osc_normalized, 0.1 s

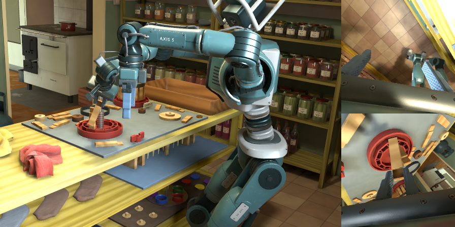R 577 -35 976, 22 -62 -75, 93 -9 35, 23. L 409 430 1100, 0 0 -100, 0 -100 0, 110. Base. Camera 286 1582 1446, 0 -96 -29, -100 -2 6

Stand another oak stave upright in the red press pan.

[0.007, -0.062, -0.014, -0.052, 0.178, 0.115, 1.00, 0.000, 0.000, 0.000, 0.000, 0.000, 0.000, -1.00, 0.000, 0.000, 0.000]
